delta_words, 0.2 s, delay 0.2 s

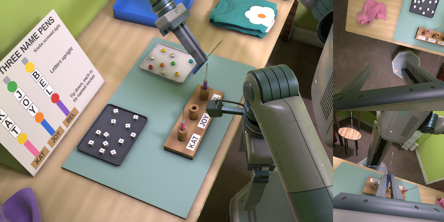R 102 884 936, 59 63 -50, -39 -32 -86, 12. L 165 766 467, 0 100 0, 3 0 100, 128. Base. Camera 1098, 0 77 64, 100 0 0

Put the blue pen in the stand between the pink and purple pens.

R left 20 down 30 near 57 tipnear 2 cw 22 tipright 28 close 3 L right 0 tipaway 0 B500500500
